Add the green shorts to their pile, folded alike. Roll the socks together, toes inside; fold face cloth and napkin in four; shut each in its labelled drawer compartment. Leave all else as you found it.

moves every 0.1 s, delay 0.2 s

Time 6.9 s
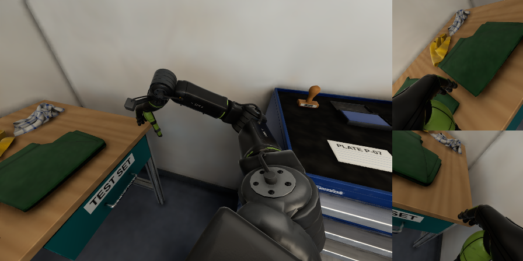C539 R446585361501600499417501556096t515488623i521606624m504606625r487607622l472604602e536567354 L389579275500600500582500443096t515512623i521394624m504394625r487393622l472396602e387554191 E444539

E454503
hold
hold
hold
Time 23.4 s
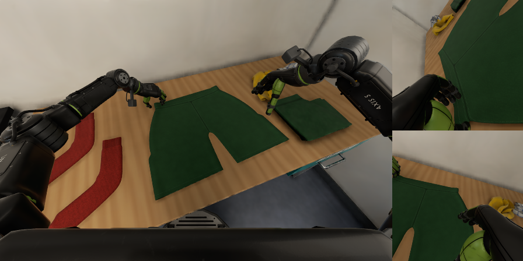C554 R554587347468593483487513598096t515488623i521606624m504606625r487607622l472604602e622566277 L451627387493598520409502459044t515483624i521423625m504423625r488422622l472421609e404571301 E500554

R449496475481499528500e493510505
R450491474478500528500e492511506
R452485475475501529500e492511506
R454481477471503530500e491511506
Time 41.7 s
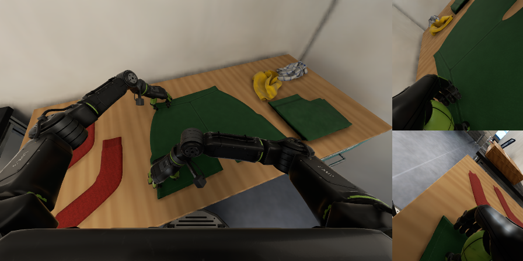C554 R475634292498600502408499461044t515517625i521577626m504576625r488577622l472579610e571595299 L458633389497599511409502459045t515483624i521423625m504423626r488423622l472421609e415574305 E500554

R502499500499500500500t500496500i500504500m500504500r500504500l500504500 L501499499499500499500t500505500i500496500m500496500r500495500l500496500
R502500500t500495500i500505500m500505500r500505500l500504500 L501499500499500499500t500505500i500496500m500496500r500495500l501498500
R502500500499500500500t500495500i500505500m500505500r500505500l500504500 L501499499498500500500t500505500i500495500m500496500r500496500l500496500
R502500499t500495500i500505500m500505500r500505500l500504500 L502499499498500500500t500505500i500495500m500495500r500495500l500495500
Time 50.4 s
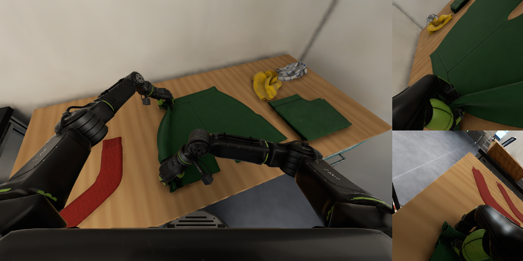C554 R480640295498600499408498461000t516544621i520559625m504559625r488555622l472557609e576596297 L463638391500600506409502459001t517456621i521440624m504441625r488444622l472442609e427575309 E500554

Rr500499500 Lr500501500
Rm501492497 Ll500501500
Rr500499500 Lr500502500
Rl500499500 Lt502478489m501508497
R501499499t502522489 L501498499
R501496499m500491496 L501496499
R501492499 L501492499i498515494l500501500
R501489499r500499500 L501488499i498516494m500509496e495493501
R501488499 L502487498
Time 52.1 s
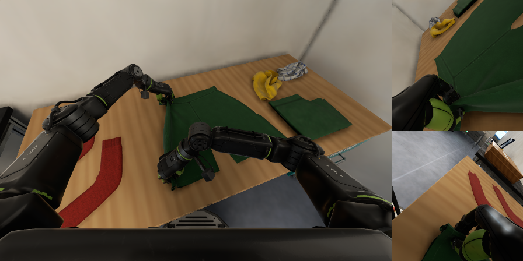C554 R480631294499600499408499461000t516544622i520559625m504559625r487553622l472556609e576593299 L464630391500600506409502460000t516456622i520440625m504442625r487445622l472444609e422571309 E500554

R500499499
hold
R501494499 L501498499
R502488499 L502497499
R503481500 L504496500501500501500
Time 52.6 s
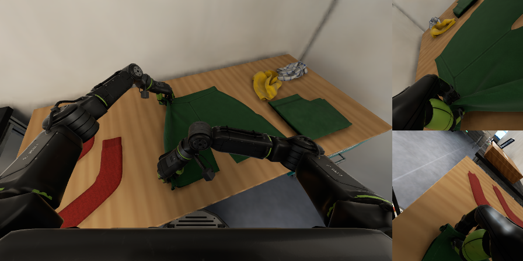C554 R480631294499600499408499461000t516544622i520559625m504559625r487553622l472556609e576593299 L464630391500600506409502460000t516456622i520440625m504442625r487445622l472444609e422571309 E500554

R504475501 L505496500502500501500
R505472502 L505495500502500501500
R507473502500499499500 L505495500502499501500
R509473503 L506495501502499501500
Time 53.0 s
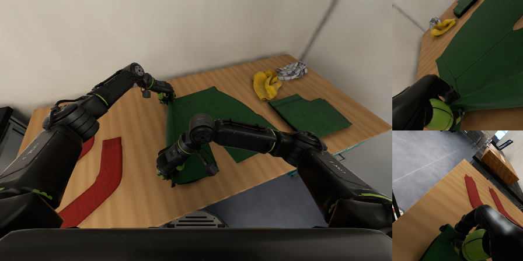C554 R481622295499600500408499461000t516544622i520559625m504559625r487553622l472556609e576590301 L465629392499600507409502460000t516456622i520440625m504442625r487445622l472444609e423571309 E500554

R510473503 L505495500502500501500
R511474504 L506494500502500501500
R512474504 L505494500502500501500
R513475504 L506494501502500501500
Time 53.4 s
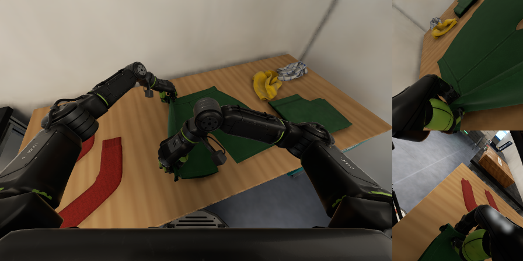C554 R485610297499600500408499460000t516544622i520559625m504559625r487553622l472556609e578584304 L467627392497599510409501459000t516456622i520440625m504442625r487445622l472444609e422570310 E500554

R514476505 L506494501502500501500
R516478506501500499500 L506493500502500501500
R518479506 L505493500503500501500
R519480507500500500500 L504493500503500501500
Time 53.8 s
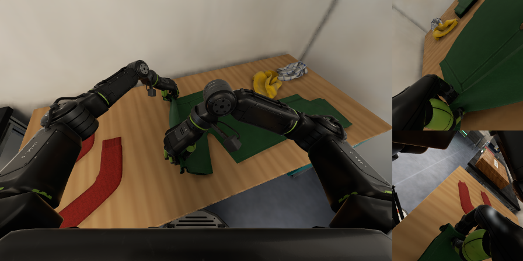C554 R491600300500600500408500460000t516544622i520559625m504559625r487554622l472556609e582578306 L470625393496599513409501459000t516456622i520440625m504442625r487445622l472444609e423569310 E500554

R520482508 L504494500502500501500
R522484508 L505494501502500501500
R522485508 L505493501502500501500
R521487507 L504494500502500501500
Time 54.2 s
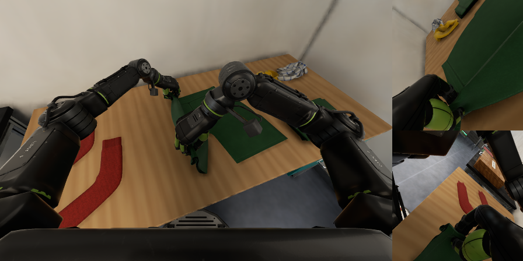C554 R500592304500600500408500461000t516544622i520559625m504559625r487554622l472556609e588573305 L471623394494599516409501459000t516456622i520440625m504442625r487445622l472444609e422569310 E500554

R518489506 L503495499502500501500
R514491505 L501496499
R510493503 L501496500501500500500
R505496501
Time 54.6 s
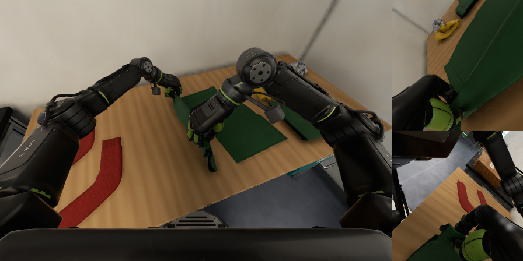C554 R507588307500600500408500461000t516544622i520559625m504559625r487554622l472556609e594570303 L473621395493598518409501459000t516456622i520440625m504442625r487445622l472444609e422568310 E500554

R502498499
hold
hold
hold
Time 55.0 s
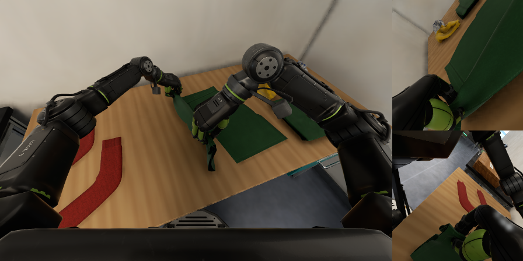C554 R510586308500600500408500460000t516544622i520559625m504559625r487554622l472556610e596569302 L473620395493598519409501459000t516456622i520440625m504442625r487445622l472444609e422567310 E500554

hold
hold
hold
hold
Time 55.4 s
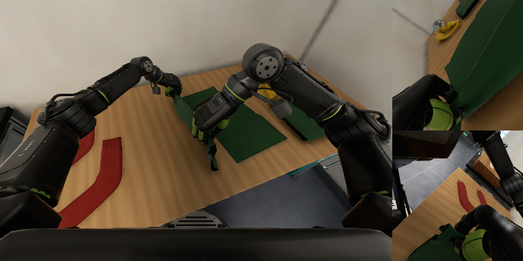C554 R510586308500600500408500460000t516544622i520559625m504559625r487554622l472556610e596569302 L473620395493598519409501459000t516456622i520440625m504442625r487445622l472444609e422567310 E500554

hold
hold
B500499500
B503493500
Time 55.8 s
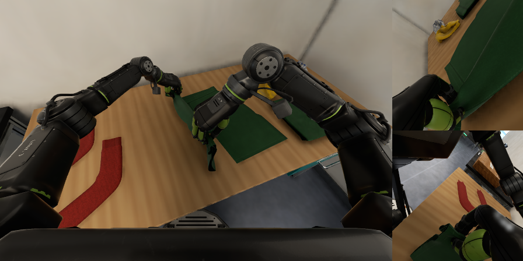C554 R510586308500600500408500460000t516544622i520559625m504559625r487554622l472556610e596569302 L473620395493598519409501459000t516456622i520440625m504442625r487445622l472444609e422567310 E500554

B509480500
B515467500
B519457500
B521450499
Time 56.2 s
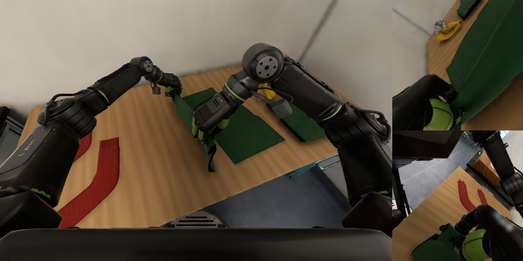C554 R511586309501600500408501460000t516544622i520559625m504559625r487554622l472556610e598569304 L474620395494598519409502459000t516456622i520440625m504442625r487445622l472444609e424567312 E500554

B522448500
B521451500
B518458500
B514469500
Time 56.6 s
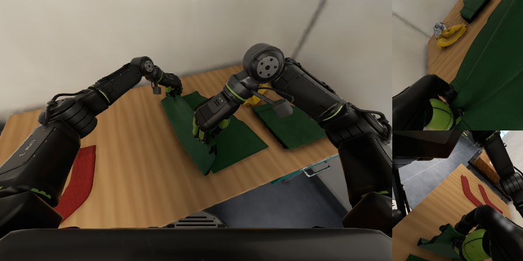C554 R510586308500600500408500461000t516544622i520559625m504559625r487554622l472556610e593569301 L473620395493598519409501459000t516456622i520440625m504442625r488445622l472444609e418567309 E500554

B508482500
hold
hold
hold
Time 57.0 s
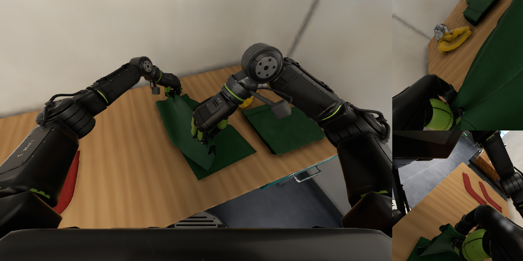C554 R509586308499600500408499461000t516544622i520559625m504559625r487554622l472556610e593569302 L472620394493598519409501459000t516456622i520440625m504442625r488445622l472444609e419567309 E500554

hold
hold
hold
hold
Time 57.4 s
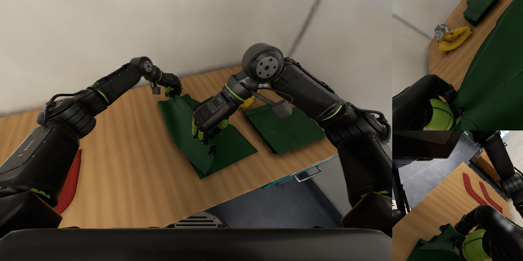C554 R510586308500600500408500460000t516544622i520559625m504559625r487554622l472556610e597569303 L473620395493598519409502459000t516456622i520440625m504442625r488445622l472444609e422567311 E500554

hold
hold
hold
R500499499 L500499499
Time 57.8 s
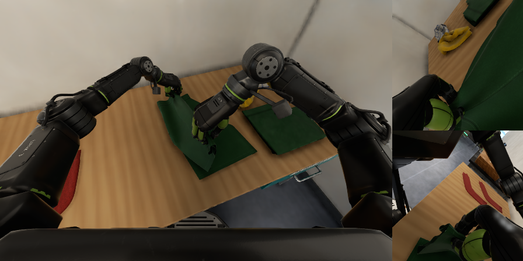C554 R510586308500600500408500460000t516544622i520559625m504559625r487554622l472556610e596569302 L473620395493598519409501459000t516456622i520440625m504442625r488445622l472444609e422567310 E500554

L501499499
hold
hold
hold
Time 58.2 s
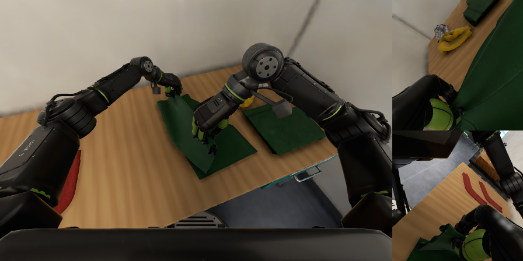C554 R510586308500600500408500460000t516544622i520559625m504559625r487554622l472556610e596569302 L473620395493598519409501459000t516456622i520440625m504442625r488445622l472444609e422567310 E500554

hold
hold
hold
hold
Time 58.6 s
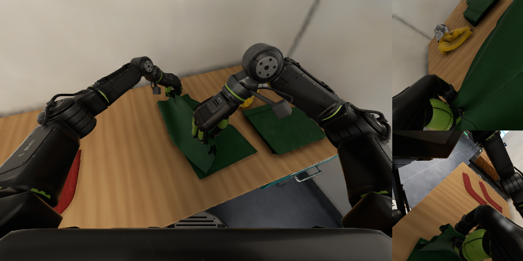C554 R510586308500600500408500460000t516544622i520559625m504559625r487554622l472556610e596569302 L474620395493598519409501459000t516456622i520440625m504442625r488445622l472444609e422567310 E500554

hold
hold
hold
hold
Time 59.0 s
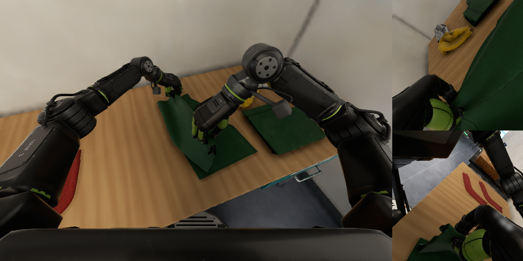C554 R510586308500600500408500461000t516544622i520559625m504559625r487554622l472556610e596569302 L474620395493598519409501459000t516456622i520440625m504442625r488445622l472444609e422567310 E500554

hold
hold
hold
hold
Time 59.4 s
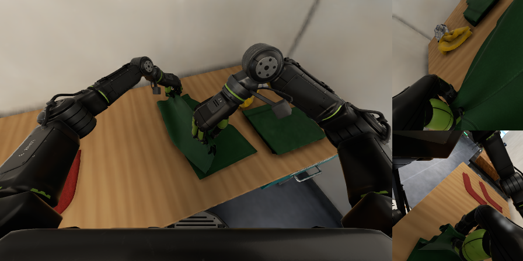C554 R510586308500600500408500461000t516544622i520559625m504559625r487554622l472556610e596569302 L474620395493598519409501459000t516456622i520440625m504442625r488445622l472444609e422567310 E500554

hold
hold
hold
hold
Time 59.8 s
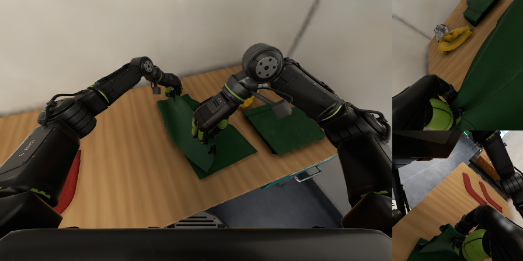C554 R510586308500600500408500461000t516544622i520559625m504559625r487554622l472556610e596569302 L474620395493598519409501459000t516456622i520440625m504442625r488445622l472444609e422567310 E500554

R496499497 L498499498
R490499494 L496499497501500500500
R484500491 L494499497502500500500
R481502491 L494499497502500501500
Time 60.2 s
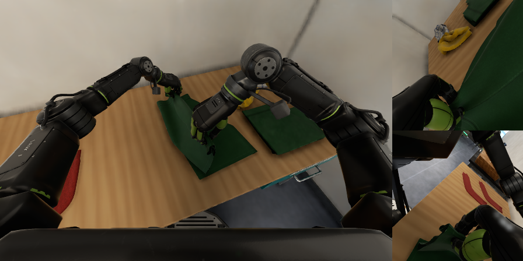C554 R509586308500600500408500461000t516544622i520559625m504559625r487554622l472556610e595569303 L473620395493598519409501459000t516456622i520440625m504442625r488445622l472444609e421567310 E500554

R488507494 L495500497502500501500
R498513498 L497501498502500501500
R508516502 L500502498
R515515505 L502502499
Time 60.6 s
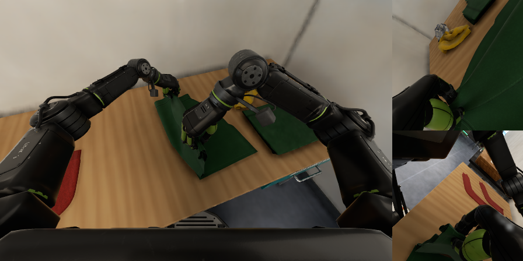C554 R503589305500600500408500460000t516544622i520559625m504559625r487554622l472556610e591570305 L471620394492597522409502459000t516456622i520440625m504442625r488445622l472444609e419568309 E500554

R519511507 L504502500
R520507508 L505502501
R521506508 L505502501
R521506508 L505503501
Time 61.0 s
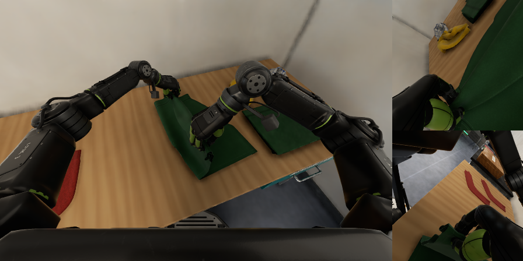C554 R508595308500600500408500461000t516544622i520559625m504559625r487554622l472556610e596574301 L471622394492597522409501459000t516456622i520440625m504442625r488445622l472444609e419569309 E500554

R521505508 L504503501
R521505508 L505503500
R521506508 L505503500
R521508508500500499500 L504503501
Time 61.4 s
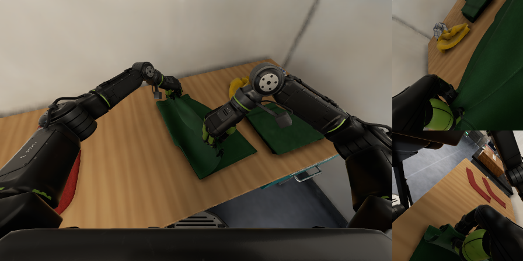C554 R519598312500600500408500461000t516544622i520559625m504559625r487554622l472556610e602574296 L473624395492597522409502459000t516456622i520440625m504442625r488445622l472444609e421569310 E500554

R519509507 L503503501
R518511507 L503504500
R518512507 L503504500
R517513506 L503503500
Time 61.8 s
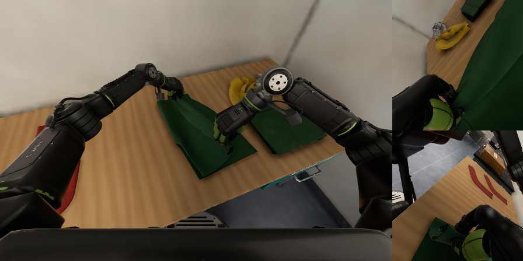C554 R526601316500600500408500461000t516544622i520559625m504559625r487554622l472556610e608575291 L475626396492597522409501459000t516456622i520440625m504442625r488445622l472444609e424570310 E500554

R516515506 L502503500r500501500
R514516506 L502503500501500500500
R514516505 L502504500
R514516505 L502504500
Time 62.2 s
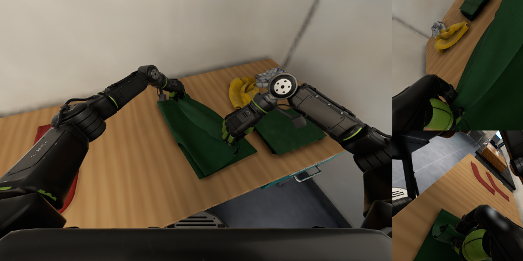C554 R535609320500600500408500461000t516544622i520559625m504559625r487554622l472556610e611576286 L477628397492597522409501459000t516456622i520440625m504442625r487446622l472444609e426571311 E500554

R513517505 L502503500
R513518504 L502503499
R512519504 L501504499
R511519504 L501504500
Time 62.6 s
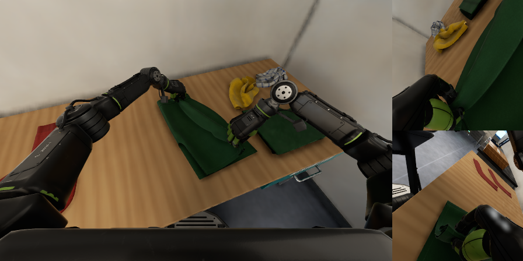C554 R541617322500600500408500461000t516544622i520559625m504559625r487554622l472556610e613578283 L478630397492597523409502459000t516456622i520440625m504442625r487446622l472444609e428572311 E500554

R510519503 L501503500
R509519503e501502497 L501503500
R508518502 L501503499t502478489
R506516502 L500502499
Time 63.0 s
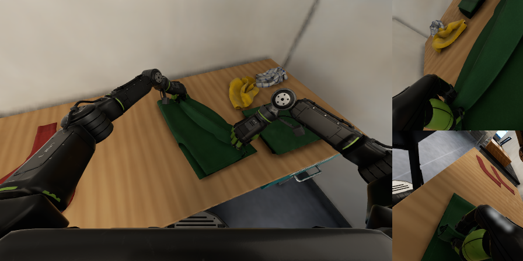C554 R545625324500600500408500461000t516544622i520559625m504559625r487554622l472556610e614580280 L479632398492597523409502459000t516456622i520440625m504442625r487446622l472444609e430573311 E500554

R503512500 L499501499
R501508499 L499500499
hold
hold
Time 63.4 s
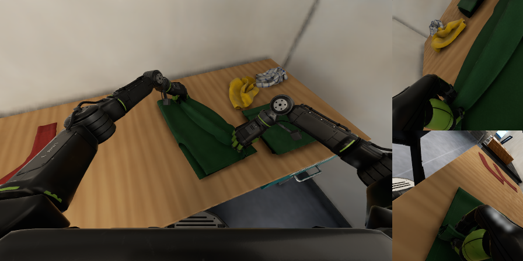C554 R548633325500600500408500461000t516544622i520559625m504559625r487554622l472556610e614581279 L479634398492597523409502459000t516456622i520440625m504442625r487446622l472444609e432574311 E500554

hold
hold
R498494498 L497497498
R495488496 L496496498
R491481495 L495494497
